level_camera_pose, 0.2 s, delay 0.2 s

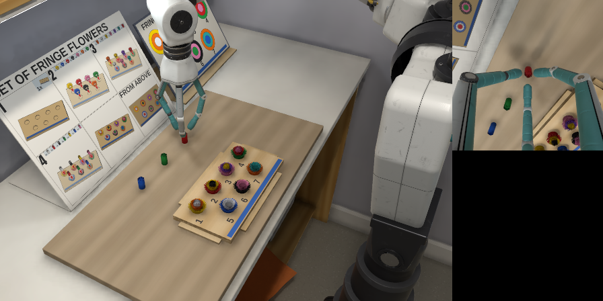R -103 690 874, 0 100 0, 89 0 -46, 23, tips 0 -18 199, 16 9 199, -16 9 200. Base. Camera 756, 0 66 75, 100 0 0
R474672469500600500589500454023t500500500i500500500m500500500 B500500500

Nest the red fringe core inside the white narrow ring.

R474676469500600500589500454023m501499500
